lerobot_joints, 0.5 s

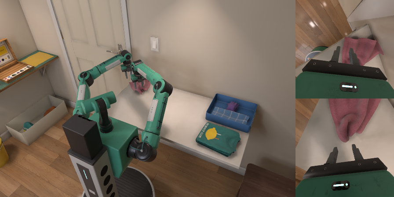R joints 125 -5 -114 63 -49 80 9, 622 127 873, 6 7 -100, 77 -64 0, 48. L joints 109 34 -93 65 100 -102 -101, 719 287 866, 3 0 -100, 74 -68 2, 30. Torso joints 320. Base. Camera -625 -718 1952, 66 41 -63, 49 -87 -5
{"right_j1.pos": 124.7, "right_j2.pos": -4.9, "right_j3.pos": -113.5, "right_j4.pos": 63.4, "right_j5.pos": -48.6, "right_j6.pos": 80.1, "right_j7.pos": 9.0, "right_grip.pos": 43, "left_j1.pos": 108.9, "left_j2.pos": 34.4, "left_j3.pos": -93.2, "left_j4.pos": 65.4, "left_j5.pos": 100.2, "left_j6.pos": -101.7, "left_j7.pos": -100.9, "left_grip.pos": 27, "t1.pos": 319.6, "forward.pos": 0.0, "left.pos": 0.0, "turn_left.pos": 0.0}

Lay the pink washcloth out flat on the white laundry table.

{"right_j1.pos": 121.6, "right_j2.pos": -3.6, "right_j3.pos": -116.1, "right_j4.pos": 69.5, "right_j5.pos": -52.7, "right_j6.pos": 69.3, "right_j7.pos": 15.0, "right_grip.pos": 43, "left_j1.pos": 103.9, "left_j2.pos": 35.3, "left_j3.pos": -94.7, "left_j4.pos": 68.3, "left_j5.pos": 98.2, "left_j6.pos": -95.1, "left_j7.pos": -99.5, "left_grip.pos": 27, "t1.pos": 319.7, "forward.pos": 0.1, "left.pos": 0.0, "turn_left.pos": 0.0}
